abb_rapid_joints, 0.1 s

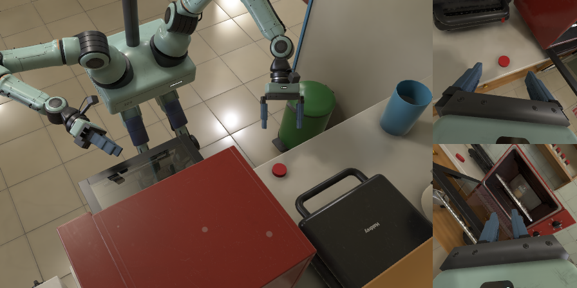R joints 107 67 107 136 3 -9 35, 362 -284 108, 92 38 -5, 24 -47 85, 30. L joints -21 19 -28 89 42 30 108, 538 177 118, 66 -38 -65, -50 -87 0, 94. Torso joints 260. Camera 1064 -420 1072, -48 33 -81, 53 85 3
T_ROB_R: MoveAbsJ [107.5,66.9,106.6,136.3,3.1,-8.5,34.6], vmax, fine, tool0;
T_ROB_R: g_MoveTo 29.9;
T_ROB_L: MoveAbsJ [-21.0,18.6,-27.6,88.7,41.9,30.1,108.3], vmax, fine, tool0;
T_ROB_L: g_MoveTo 93.9;
Set_torso [260.4];

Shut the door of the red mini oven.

T_ROB_R: MoveAbsJ [110.3,76.6,102.9,135.8,-11.0,1.5,21.3], vmax, fine, tool0;
T_ROB_L: MoveAbsJ [-21.1,18.5,-27.7,88.7,41.9,30.0,108.3], vmax, fine, tool0;
